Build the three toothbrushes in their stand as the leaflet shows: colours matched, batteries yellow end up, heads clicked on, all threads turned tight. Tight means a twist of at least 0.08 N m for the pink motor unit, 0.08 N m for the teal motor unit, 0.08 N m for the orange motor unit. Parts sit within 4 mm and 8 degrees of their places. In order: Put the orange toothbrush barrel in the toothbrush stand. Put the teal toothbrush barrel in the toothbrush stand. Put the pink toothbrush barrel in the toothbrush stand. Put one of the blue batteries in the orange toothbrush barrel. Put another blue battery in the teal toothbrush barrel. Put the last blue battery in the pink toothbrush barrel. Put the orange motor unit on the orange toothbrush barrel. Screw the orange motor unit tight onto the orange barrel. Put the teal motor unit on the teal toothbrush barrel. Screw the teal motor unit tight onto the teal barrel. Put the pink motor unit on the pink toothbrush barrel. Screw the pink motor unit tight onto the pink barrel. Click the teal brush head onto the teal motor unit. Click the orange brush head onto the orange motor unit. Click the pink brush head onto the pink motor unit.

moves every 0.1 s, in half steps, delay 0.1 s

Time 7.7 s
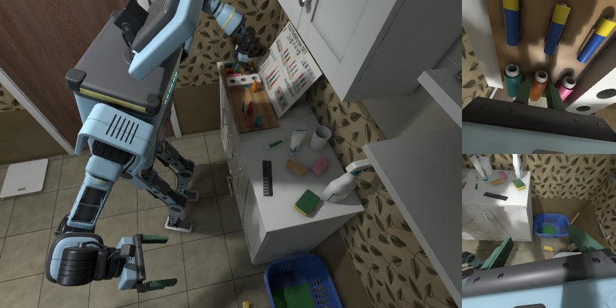C557 R461683283577561516535479409110e378707306 L509740549468594493522500402028e464644557

L517438500501506492500e459514519
L521446494501516482500e434562522
L523468490502526473500e426604518
L526480491503532468500e433606508
L530476487501536459500e436592498
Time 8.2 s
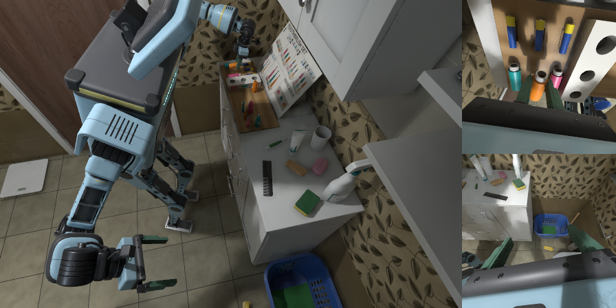C557 R461683283577561516535479409110e378707306 L515729548483598497507499400027e451656561

L532472483498540454500
L534470479494542452500
L533474477491544452500
L534474475485544451500
L531478471481544454500
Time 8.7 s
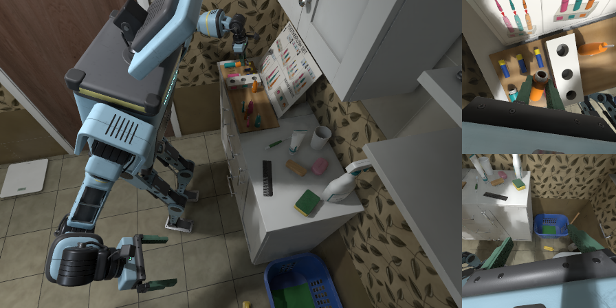C557 R461683283577561516535479409110e378707306 L523722543525597492468500405027e436678559

L531480471476544455500
L530480470473544458500
L527484470470544460500
L524486469467544463500
L523490470465542467500
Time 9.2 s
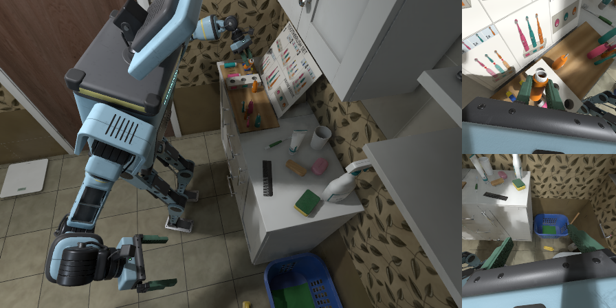C557 R461683283577561516535479409110e378707306 L531717535549574455432499426027e429692552

L521490469463542468500
L518490471461542472500
L515494476463540478500
L510510483471530484500
L506522488483518490500
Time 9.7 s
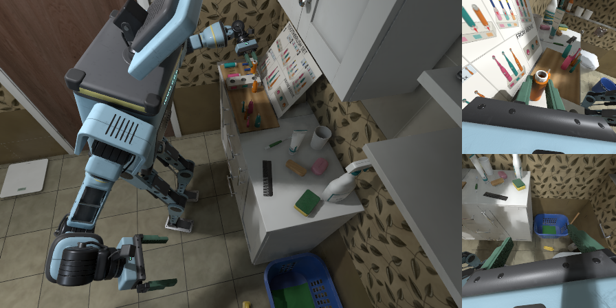C557 R461683283577561516535479409110e378707306 L536715527539540417410500457027e441700547

L502516493
hold
L497500500500500500500
hold
hold
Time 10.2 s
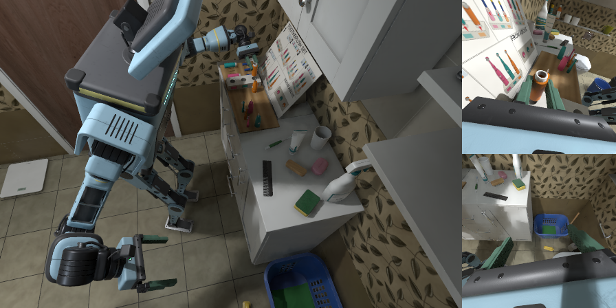C557 R461683283577561516535479409110e378707306 L537717526536534413408501462027e445702545

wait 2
L501504502
L503508500
L502510499
L502512499
L503512500
